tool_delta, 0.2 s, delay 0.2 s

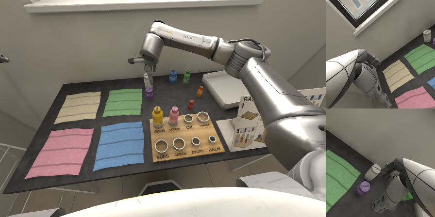R -74 428 560, 0 100 -1, -14 1 99, 77, tips 11 4 134, 25 97 136, 7 98 135, -11 43 71. L -510 205 301, 0 100 0, 14 0 -99, 104, tips 9 10 133, 25 -112 135, 7 -113 135, -11 -113 131. Base. Head -8 52. Camera 632, 0 79 61, 100 0 0

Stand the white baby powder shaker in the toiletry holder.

R508581500499500500501t500500500i500501500m500500500r500500500 L500500500500500500500
